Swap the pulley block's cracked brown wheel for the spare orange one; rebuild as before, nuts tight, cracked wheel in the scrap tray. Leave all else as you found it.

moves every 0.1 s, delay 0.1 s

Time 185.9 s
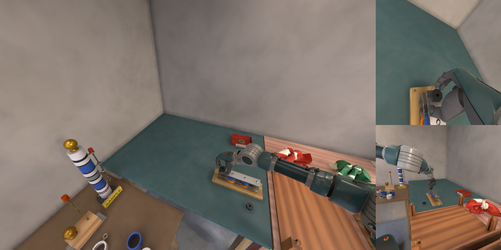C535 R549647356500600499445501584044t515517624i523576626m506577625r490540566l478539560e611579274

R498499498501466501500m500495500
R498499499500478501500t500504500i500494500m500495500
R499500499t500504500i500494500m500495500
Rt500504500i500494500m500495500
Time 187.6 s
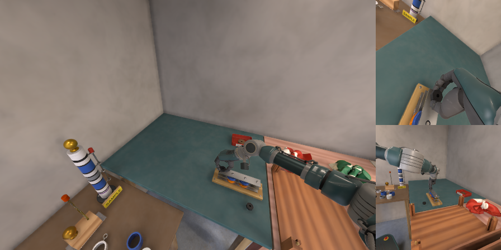C535 R549647356500600499414500552020t516529624i524563625m507565625r490540560l479539554e609581277

R499499499501527499500r500501498l500501498
R500499499501530500500
R500500499500531500500
R500500499500531500500r499501499l500501499
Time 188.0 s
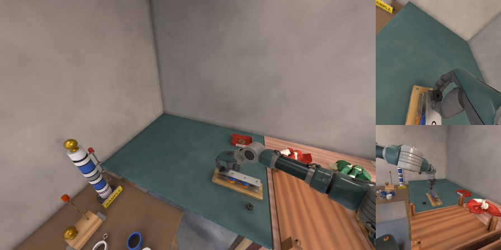C535 R549647356500600500435500576020t515529624i524563625m508566625r490541557l479540552e611579274

R500499499500531499500
R500499499500531499500
R501499500500531499500e494505507
R501499499500531499500t508538482r500501499l500501500
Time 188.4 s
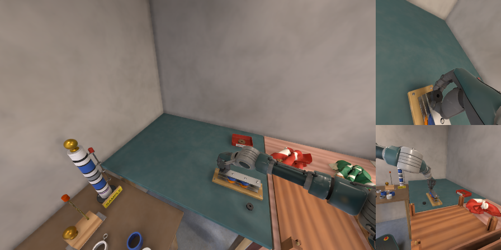C535 R548647356500600500474500596020t513529624i524562625m508566625r490542556l478541551e611581274

R501499499500531499500
R501499499500531499500
R501499499500531499500
R502499499499531499500t510538482m497477489
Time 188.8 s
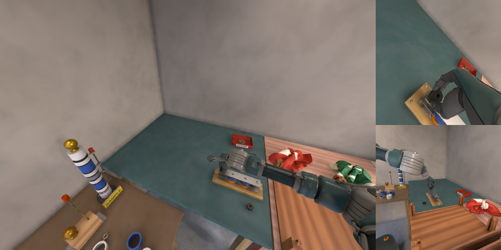C535 R548648356500600500517500599020t512529624i524562625m508566625r490543556l478542551e607584278

R502499498499527499500
R502499498499519499500t513539482
R502499498499514499500
R502499497499512500500
